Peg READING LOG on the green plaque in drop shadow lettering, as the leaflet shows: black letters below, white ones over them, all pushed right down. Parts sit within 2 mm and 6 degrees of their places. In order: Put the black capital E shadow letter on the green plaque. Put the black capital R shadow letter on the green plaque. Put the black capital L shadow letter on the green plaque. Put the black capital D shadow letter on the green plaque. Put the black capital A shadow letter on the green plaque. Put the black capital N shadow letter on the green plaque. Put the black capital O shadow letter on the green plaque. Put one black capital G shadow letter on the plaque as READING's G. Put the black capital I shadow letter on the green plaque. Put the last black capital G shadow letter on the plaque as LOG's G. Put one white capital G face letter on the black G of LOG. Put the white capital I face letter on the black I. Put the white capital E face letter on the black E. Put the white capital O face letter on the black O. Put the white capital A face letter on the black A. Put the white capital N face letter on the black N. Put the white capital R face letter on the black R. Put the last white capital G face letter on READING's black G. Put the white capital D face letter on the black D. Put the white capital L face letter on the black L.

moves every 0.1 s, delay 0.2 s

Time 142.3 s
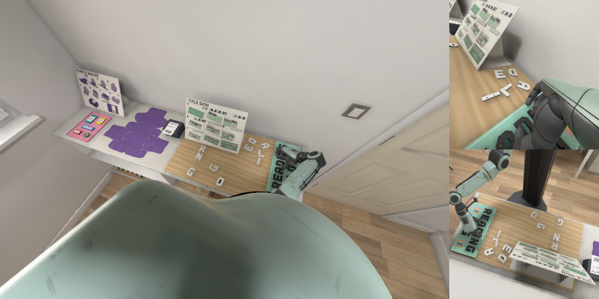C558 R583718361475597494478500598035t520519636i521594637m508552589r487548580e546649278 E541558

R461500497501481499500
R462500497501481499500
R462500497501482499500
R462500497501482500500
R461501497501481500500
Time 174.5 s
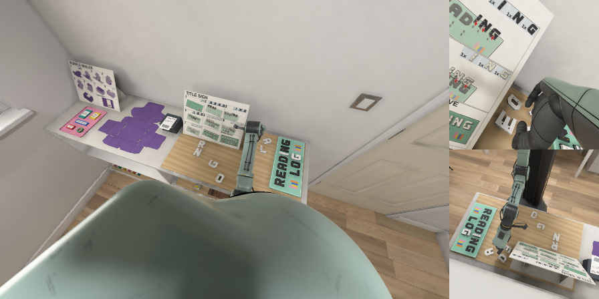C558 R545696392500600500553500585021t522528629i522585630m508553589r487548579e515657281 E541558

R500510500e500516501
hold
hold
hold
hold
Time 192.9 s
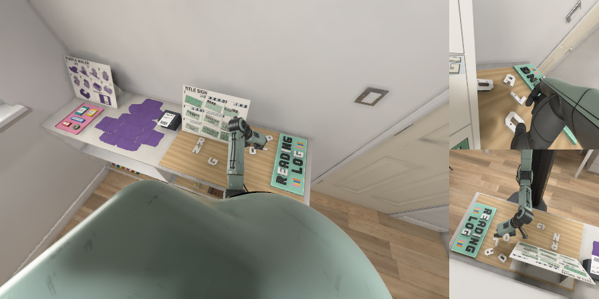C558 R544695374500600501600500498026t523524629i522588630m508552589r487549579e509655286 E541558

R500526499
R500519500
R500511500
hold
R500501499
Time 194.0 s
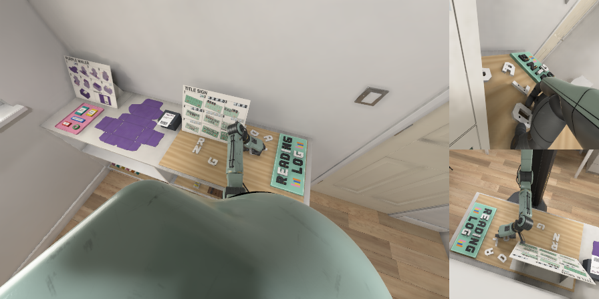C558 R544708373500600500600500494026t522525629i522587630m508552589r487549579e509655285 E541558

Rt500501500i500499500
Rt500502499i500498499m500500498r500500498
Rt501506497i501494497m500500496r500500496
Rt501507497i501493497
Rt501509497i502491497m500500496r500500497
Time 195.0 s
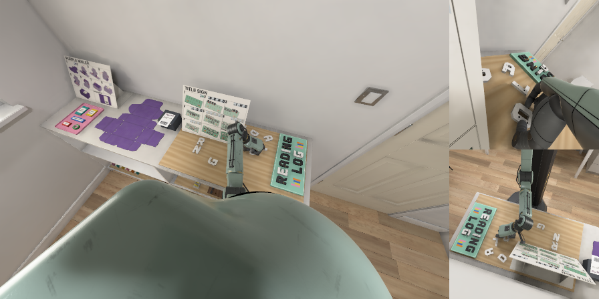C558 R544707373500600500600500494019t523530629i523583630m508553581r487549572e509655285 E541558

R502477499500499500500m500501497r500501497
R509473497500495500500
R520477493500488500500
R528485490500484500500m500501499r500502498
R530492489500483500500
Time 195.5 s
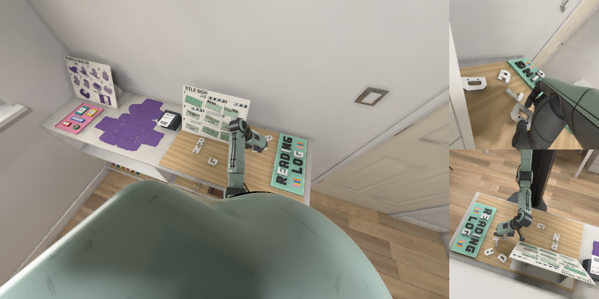C558 R548696371500600500600500503019t523530629i523583630m508554577r487550569e510656282 E541558

R530498489500483500500
R530500490500483500500
R530500490501483500500
R530500489501483499500
R530500489501483499500
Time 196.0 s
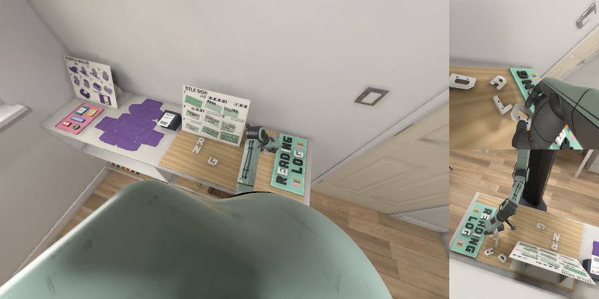C558 R565694366499600500593501536020t523530629i523583630m508554576r487552567e515660271 E541558

R530500490501483500500
R530500489500483500500
R530500489500483499500
R530500489501483500500
R530500489501483500500
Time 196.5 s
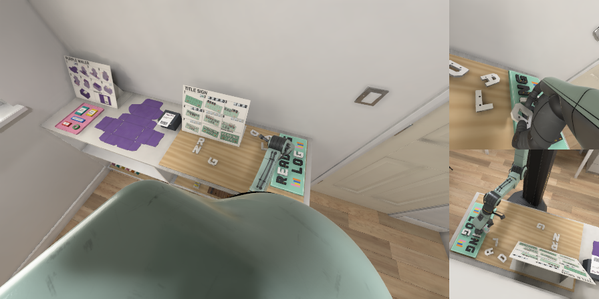C558 R582694360500600500576500565020t523530629i523583630m508554576r487552567e520661265 E541558

R530500490500483499500
R530500490500483500500
R530500490500483500500
R530501489500483500500
R527503490501485500500
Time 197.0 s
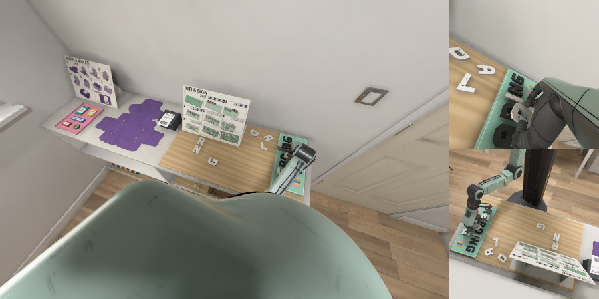C558 R598694354500600500551500586020t523530629i523583630m508554576r487552567e530659266 E541558

R523507491501488501500
R515510494500491501500
R507511498500496501500
R501509500
hold
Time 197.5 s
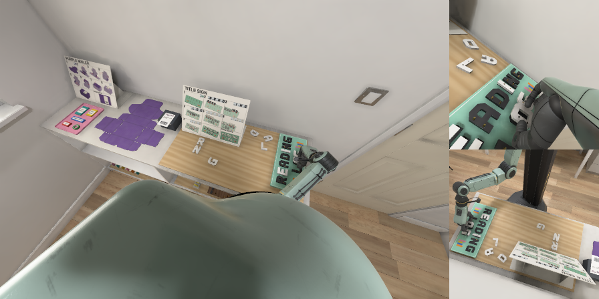C558 R609699350498600500532500595020t523530629i523583630m508554576r487552567e538656267 E541558

hold
R500500499
hold
R500500500
hold
hold
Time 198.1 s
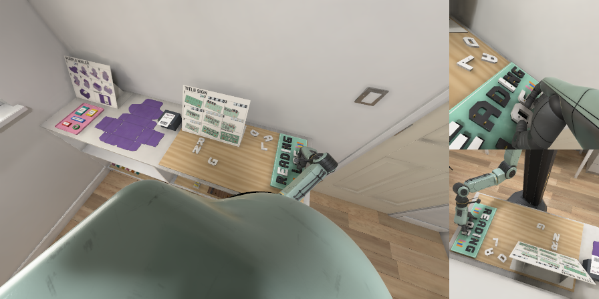C558 R609699350498600501533500595020t523530629i523583630m508554576r487552567e538657267 E541558

R501500500
R501501500
R502502500
R502503501
R501503501
R500503500
hold
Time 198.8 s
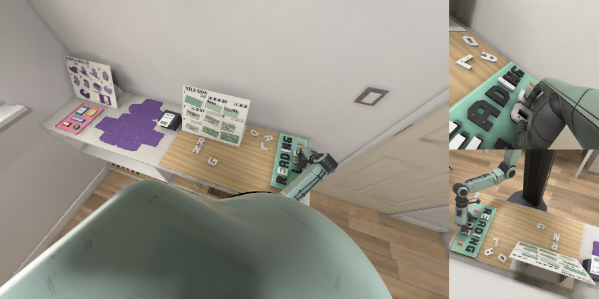C558 R609701350498600500533500595020t523530629i523583630m508554576r487552567e539656267 E541558

R500501500
hold
hold
R500501500
R499502500
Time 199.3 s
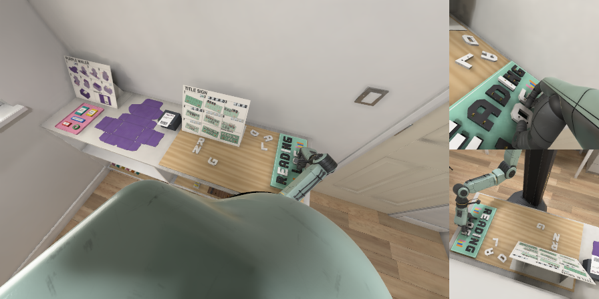C558 R609701350498600500533500595020t523530629i523583630m508554576r487552567e539656267 E541558

hold
R500501500
hold
hold
hold
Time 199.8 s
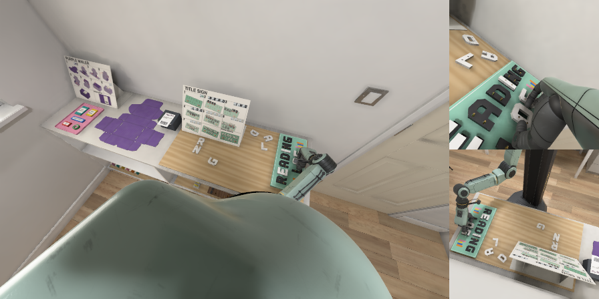C558 R609702350498600501533500595020t523530629i523583630m508554576r487552567e539657267 E541558

R500500500t500507498i501493498
R500499500t500502499i500498499
R500498500t500499500i500501500
R500497500500500499500
R500493500t500498500i500501500
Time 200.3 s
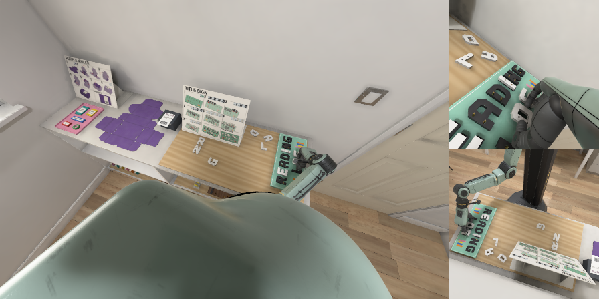C558 R609701350498600501533500595020t523529629i523583630m508554576r487552567e538657267 E541558

R499489502500499499500t500497500i500503500m500499504r500498504
R493486510499496499500t499496500i499504500m500498508r500498506
R485486519499493500500m500498509r500499506
R478490530500489500500t500498500m500499508r500499507
R473495537500487500500i500501500m500500505r500499506
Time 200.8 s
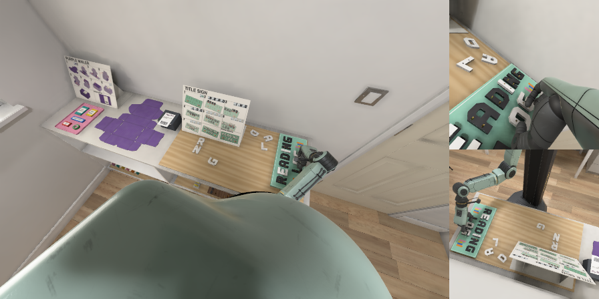C558 R607696353500600500529500596025t522526629i522587630m508553582r487550571e539656269 E541558

R471498540500486500500m500500504r500498505
R471499540500485500500r500499503
R471499540501485500500
R471500539501486501500
R471501539501486501500
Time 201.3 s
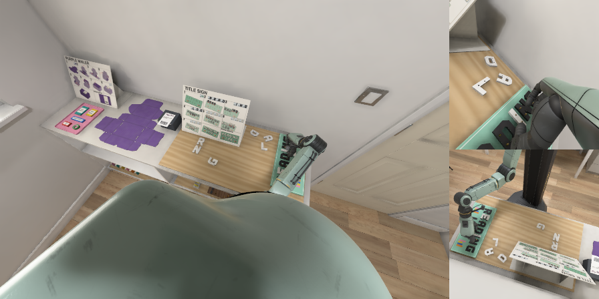C558 R592694374500600499503501600026t522524629i522588631m508552589r487548579e540651281 E541558

R472503539501486500500
R473511537501487500500
R476519533501488500500
R486524520501493500500
R496525506501498500500
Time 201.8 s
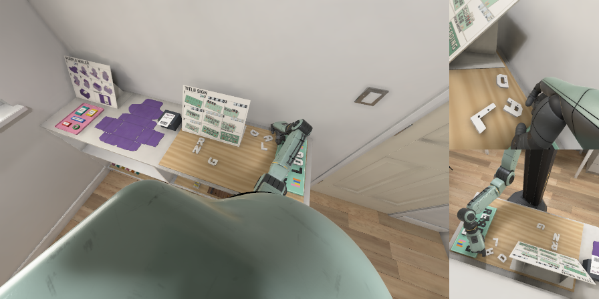C558 R577698395500600499477501597026t522524629i522588631m508552589r487549579e542641297 E541558

R500519500
R501511499
hold
hold
hold
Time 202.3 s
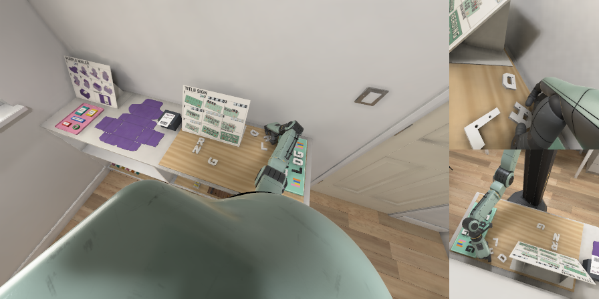C558 R574707399500600500472500596026t522524629i522588631m508552589r487549579e542640299 E541558

hold
hold
Rt500504500i500496500
R499500499t500507500i501493500
Rt500510500i501490500
Rt500508500i501495500
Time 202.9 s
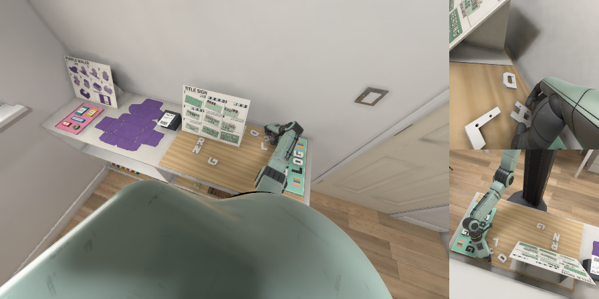C558 R574708398500600500473500596022t522527629i522585631m508552589r487549579e542640298 E541558

Rt500499499i500498499
Rt501502498i501495497m500500497r500500498
Rt501505497i501492496m500500496r500500496
Rt500507497i501492497
Rt500509497i501490497m500500496r500500496
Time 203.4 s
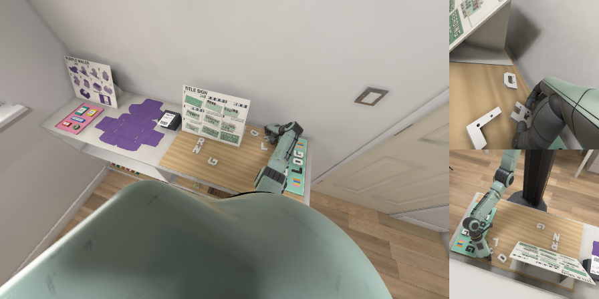C558 R574708398500600500473500596019t523528629i523582630m508552587r487549578e542640298 E541558

Rm500500496r500500497
R500498500m500500496r500500497
R500495500m500500496r500501497
R500487500500499500500
R499476498m500500496r500501497
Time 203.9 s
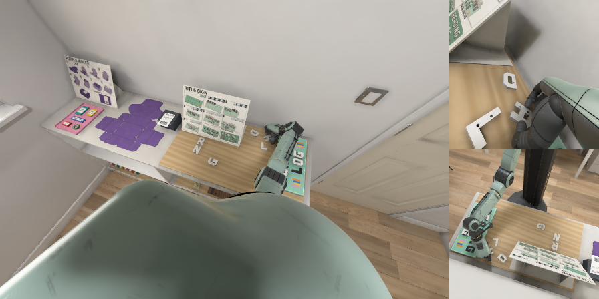C558 R574707398500600500473500596019t523529629i523582631m508552581r487549572e542640298 E541558

R497472491500495500500
R493476479500488500500i502490496m500501497r500501497
R490485471499484501500
R489494468499482501500
R489498468499482501500m500501499r500501499
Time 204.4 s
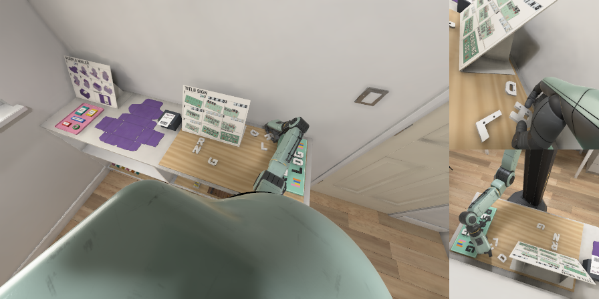C558 R571695391501600501458500591019t523529629i523582631m508553576r487550568e541644293 E541558

R489500468499482501500
R489501468499482501500
R489502468499482501500
R489508469499482501500
R490516470498482501500
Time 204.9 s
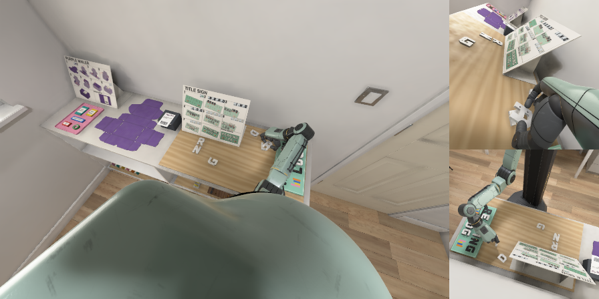C558 R565694373500600501430500572020t523529629i523582631m508554576r487551567e539649286 E541558

R492524477498487501500
R496528489498494501500
R499525496498498501500
R500515499
R500506500
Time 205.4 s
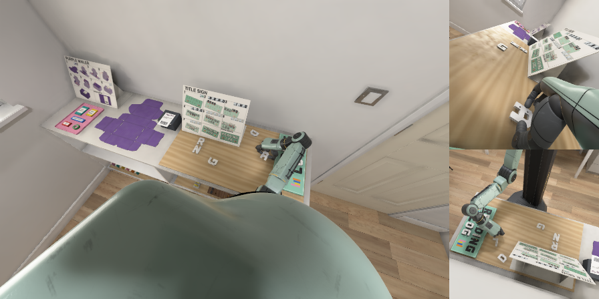C558 R561706363499600498418500557020t523529629i523582631m508554575r487551567e538651283 E541558

hold
hold
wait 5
Rt500505498i500495498
R500499500t500501500i500499500
R500498500t500499500i500501500
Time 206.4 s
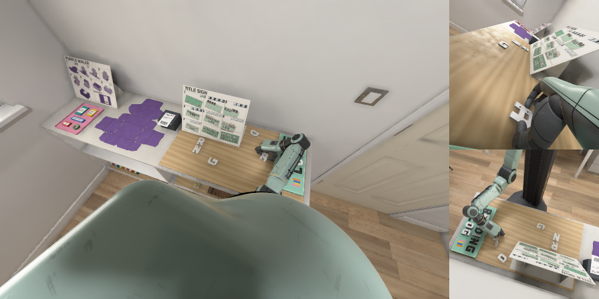C558 R561707363499600498418500557020t523529629i523582631m508554575r487551567e538651283 E541558

R500497500
R500495500t500498500i500502500
R500491500t500496500i500505500m500499505r500498504
R500483500501500500500i499505500m500499507r500499506
R500477500i499504499m500500507r500499508
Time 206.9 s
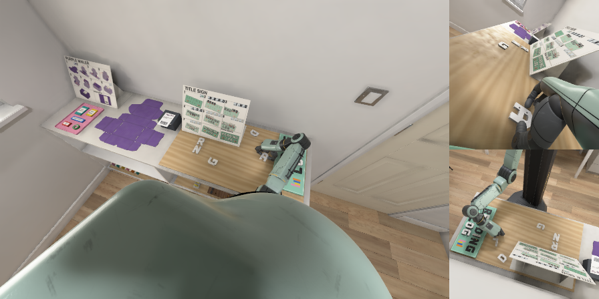C558 R561706363499600498418500557022t522527629i523583631m508554576r487551567e538651283 E541558

R500476499501500499500m500500507r500499507
R500479500501502499500m500500507r500499506
R500489500500515500500r500499504
R500497500499529500500
R500500500500537500500m500500501
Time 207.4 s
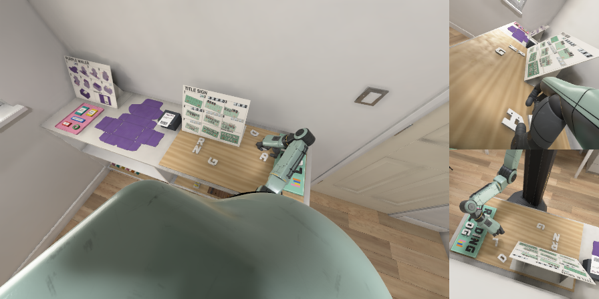C558 R562694363500600500424500565027t522524629i522588630m508553588r487549579e537652280 E541558

R500500500501540500500
R499500499501540500500
R499500500500538500500
R500501500500536499500
R500501500500535499500
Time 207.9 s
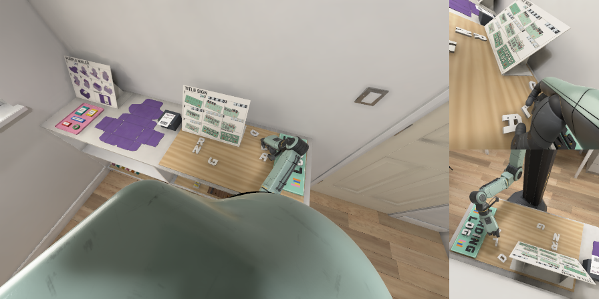C558 R561694363499600500480500598027t522524629i522588630m508553589r487549579e524660266 E541558

R500500500500534499500
R500500500500532499500
R500500501500532499500
R500500501500532499500
R500501500500532499500
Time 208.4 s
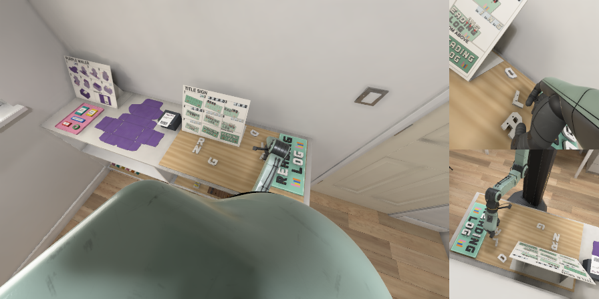C558 R561694363499600500543501590027t522524629i522588630m508553589r487549579e516663261 E541558

R500501500500533499500
R500500500500533499500
R500500500499534499500
R500500501499536500500
R500500501499538500500
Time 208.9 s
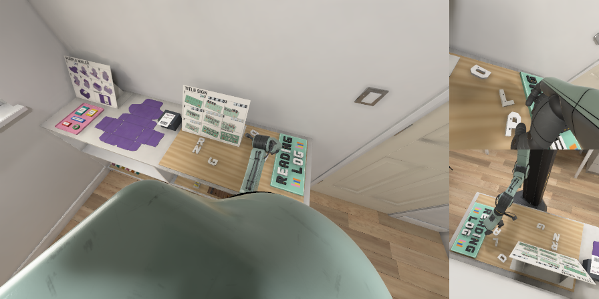C558 R561694363500600501588500547027t522524629i522588630m508553589r487549579e514662267 E541558

R500500501499539500500
R500500500499538500500
R500500500499533500500
R499500499502521499500
R499500498506512498500
